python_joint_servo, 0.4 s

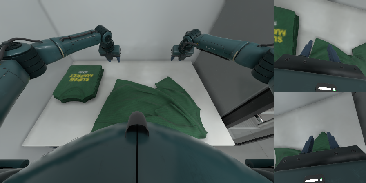R joints 85 32 -96 61 -108 55 39, 694 -259 1012, 50 -3 -87, -5 -100 0, 45. L joints 85 21 -93 58 74 -65 -142, 674 150 1014, 39 -2 -92, -5 -100 0, 50. Torso joints 494. Base. Head 0 52. Camera 104 0 1415, 62 0 -79, 0 -100 0
right.servo_j([1.481, 0.564, -1.676, 1.060, -1.886, 0.968, 0.673])
right.gripper.move(0.045)
left.servo_j([1.478, 0.363, -1.618, 1.015, 1.298, -1.135, -2.473])
left.gripper.move(0.050)
torso.move(0.494)
base.move(0.000, 0.000, 0.000)
head.move(-0.001, 0.908)

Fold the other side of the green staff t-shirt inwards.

right.servo_j([1.493, 0.562, -1.686, 1.058, -1.873, 0.970, 0.671])
left.servo_j([1.492, 0.361, -1.635, 1.015, 1.316, -1.133, -2.471])
torso.move(0.484)
head.move(-0.001, 0.907)
